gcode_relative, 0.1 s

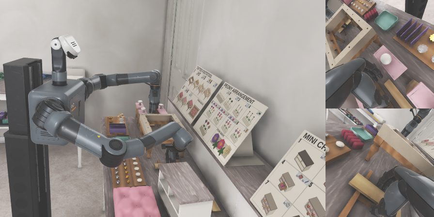R 589 46 25, -1 2 -100, -23 97 2, 46, tips 17 15 124, 26 78 125, 6 78 125, -13 40 67. L 441 579 136, -6 49 -87, -16 85 50, 44, tips 17 -16 124, 26 -77 125, 6 -77 125, -13 -40 67. Base. Camera 544 -1285 759, -1 95 -32, 100 4 8

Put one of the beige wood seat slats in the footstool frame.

T1 G91 G1 X-0.2 Y0.2 Z-0.6 A0.0 B0.0 C0.0 S45.9
T2 G91 G1 X0.0 Y0.0 Z0.0 A0.0 B0.0 C0.0 S44.4
